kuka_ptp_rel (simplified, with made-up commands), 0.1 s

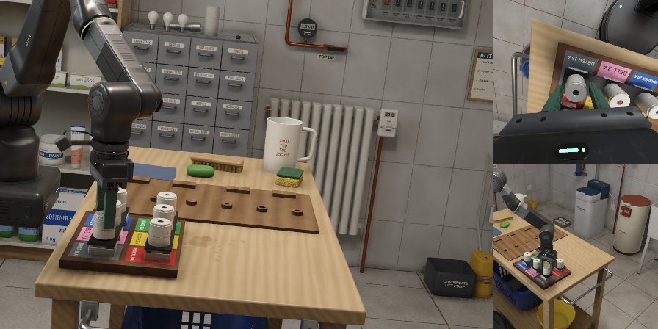R joints 50 43 81 0 56 110, 348 -449 940, 0 0 -100, -34 94 0, 51. Torso joints 476. Base. Camera 502 -1957 1447, 7 97 -24, 99 -4 10

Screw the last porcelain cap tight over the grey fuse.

PTP_REL {A1 -0.09, A2 0.01, A3 -0.06, A4 -0.04, A5 0.04, A6 -10.96}
